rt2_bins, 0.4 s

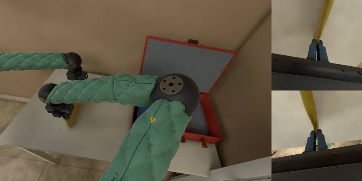R 576 85 142, 0 1 -100, 25 -97 -1, 6. L 799 141 142, -1 1 -100, -25 97 1, 5. Base. Camera 357 -303 799, 64 10 -76, 30 -95 12

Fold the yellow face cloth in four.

0 135 101 113 139 130 128 245 135 101 113 139 129 128 250 128 128 128
